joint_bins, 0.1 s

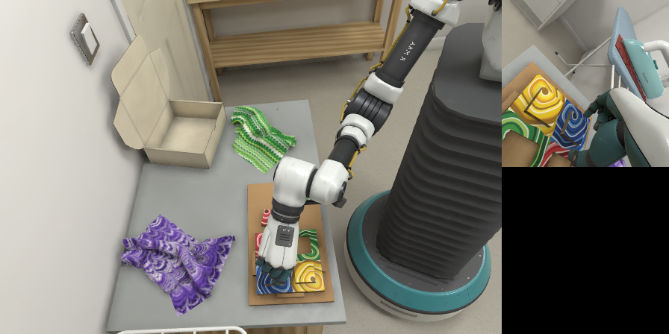R joints 21 18 89 19 -67 -29, 561 -362 855, 12 -28 -95, 92 38 0, 36, tips 15 12 124, 15 82 126, 6 44 74, -10 41 66, -22 40 58. Torso joints 375. Base. Camera 820 -206 1602, -51 -35 -78, -44 89 -11

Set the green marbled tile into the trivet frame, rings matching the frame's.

124 129 135 123 123 145 96 128 128 128 128 128 128 128 128 128 128 128 128 128 128 128 128 128 128 128
